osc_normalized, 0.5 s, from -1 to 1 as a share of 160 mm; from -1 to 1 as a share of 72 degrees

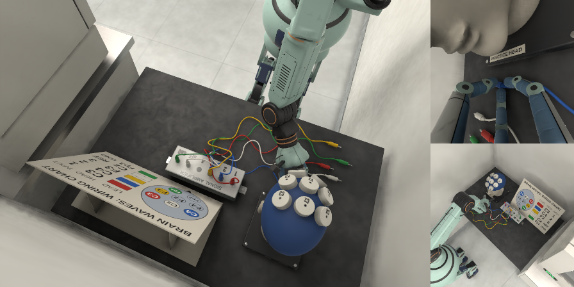R 585 180 16, 52 57 -64, -43 -47 -77, 14, tips 0 -18 147, 13 5 147, -13 5 147. Base. Camera 897 37 839, -39 -17 -91, -39 92 -1

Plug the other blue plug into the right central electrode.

[-0.001, -0.002, 0.001, -0.001, 0.000, 0.006, 1.00, 0.000, 0.000, 0.000, -0.023, -0.005, -0.015, 0.025, -0.004, -0.015, 0.000, 0.000, 0.000]
